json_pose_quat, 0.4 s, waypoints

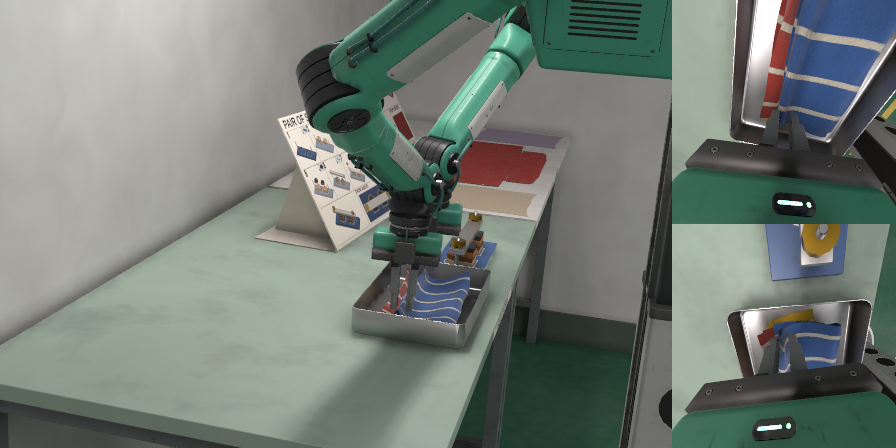R 298 -381 52, 0 -9 -100, -100 -4 0, 14. L 309 -172 47, 0 5 -100, -100 -5 -1, 14. Base. Camera 80 1418 614, 21 -94 -26, -97 -23 6
{"right": {"position": [0.298, -0.381, 0.052], "rotation": [0.032, 0.720, -0.692, 0.031], "gripper": 0.014}, "left": {"position": [0.309, -0.172, 0.047], "rotation": [0.020, -0.724, 0.689, 0.016], "gripper": 0.014}, "base": [0.000, 0.000, 0.000]}

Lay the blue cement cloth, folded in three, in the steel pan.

{"right": {"position": [0.305, -0.381, 0.051], "rotation": [0.033, 0.721, -0.692, 0.032]}, "left": {"position": [0.315, -0.172, 0.047], "rotation": [0.021, -0.725, 0.688, 0.017]}}
